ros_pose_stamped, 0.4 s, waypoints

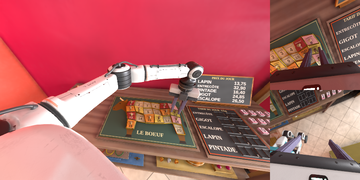R 335 -382 269, 0 0 -100, 0 -100 0, 128. L 565 62 42, 0 0 -100, 23 -97 0, 28. Base. Head 36 38. Camera 140 51 471, 64 46 -62, 59 -81 0
right_pose: {position: {x: 0.3352, y: -0.3823, z: 0.2689}, orientation: {x: -1.000, y: 0.001, z: 0.000, w: 0.000}}
right_gripper: {position: 0.1280}
left_pose: {position: {x: 0.5650, y: 0.0619, z: 0.0418}, orientation: {x: 0.993, y: 0.114, z: -0.002, w: 0.002}}
left_gripper: {position: 0.0283}
base: {forward: 0.0000, left: 0.0000, turn_left: 0.000}
head: {pan: 0.628, tilt: 0.663}

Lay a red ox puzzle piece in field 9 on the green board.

right_pose: {position: {x: 0.3351, y: -0.3822, z: 0.2690}, orientation: {x: -1.000, y: 0.001, z: 0.000, w: 0.000}}
left_pose: {position: {x: 0.5586, y: 0.1076, z: 0.0704}, orientation: {x: 0.993, y: 0.114, z: -0.002, w: 0.002}}
head: {pan: 0.626, tilt: 0.663}
